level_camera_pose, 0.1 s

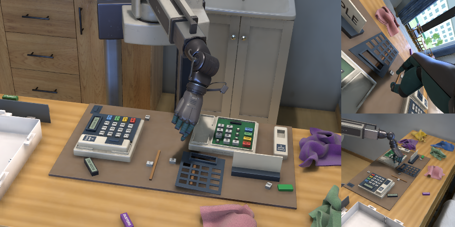R 72 928 1320, -27 96 11, -17 7 -98, 11, tips 15 26 122, 15 69 123, 6 36 87, -8 31 78, -18 32 70. Base. Camera 1025, 2 54 84, 100 -3 0
R518732580473596511483507402011t500500500i500500500m500500500r500500500l500500500 B500500500

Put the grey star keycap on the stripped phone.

R505733572462592510482503402012i500501500r500500499l501500500
